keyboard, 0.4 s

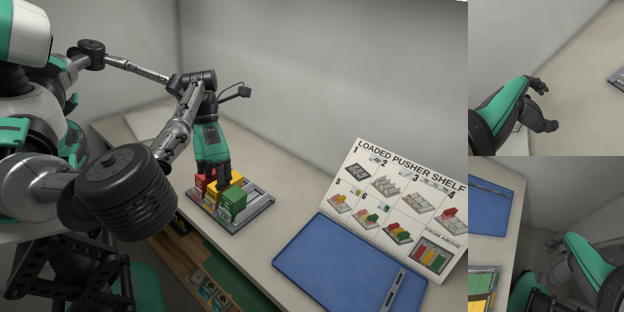R -14 439 508, -2 99 17, 34 16 -93, 51, tips 15 14 124, 24 80 126, 6 80 125, -10 40 66, -22 39 60. L -107 616 1049, 2 100 -2, -81 0 -58, 68, tips 15 -5 124, 24 -88 125, 6 -88 126, -10 -40 66, -21 -39 60. Base. Camera 772, 4 60 80, 100 -6 0

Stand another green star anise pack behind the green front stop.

R> x1 L> a32 f1 w71 k1 q16 l2
